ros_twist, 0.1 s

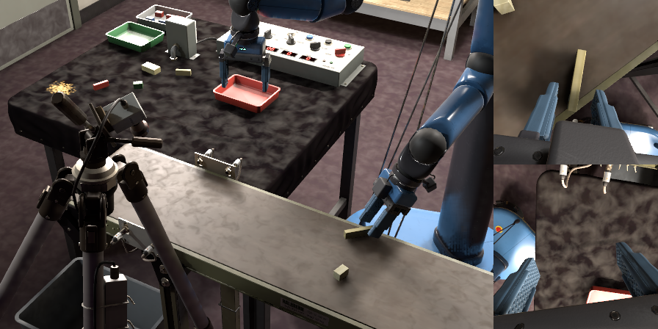R 581 -35 237, 2 1 -100, 90 -44 1, 94. L 397 387 82, 48 -1 -88, -1 -100 0, 43. Camera 936 1446 1114, -19 -78 -60, -97 24 -1

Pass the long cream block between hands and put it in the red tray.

right_twist: {linear: {x: 0.000, y: 0.000, z: 0.000}, angular: {x: 0.00, y: 0.00, z: 0.00}}
right_gripper: {position: 0.094}
left_twist: {linear: {x: 0.004, y: 0.004, z: -0.012}, angular: {x: -0.01, y: 0.02, z: 0.03}}
left_gripper: {position: 0.003}
